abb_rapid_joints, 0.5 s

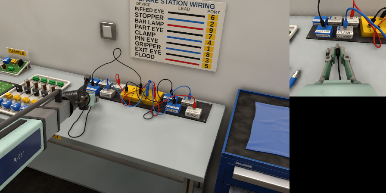R joints -14 76 90 90 -13 -16 -164, 843 187 40, 85 15 -51, 16 -99 -2, 13. Torso joints 684. Base. Camera -130 -475 753, 79 33 -52, 39 -92 1
MoveAbsJ [-14.3,75.6,89.5,89.5,-13.1,-16.4,-164.0], vmax, fine, tool0;
g_MoveTo 13.5;
Set_torso [683.8];
Set_base [0.0,0.0,0.0];

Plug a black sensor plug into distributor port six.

MoveAbsJ [-13.5,86.2,91.7,91.7,-5.6,-33.8,-129.9], vmax, fine, tool0;
g_MoveTo 0.5;
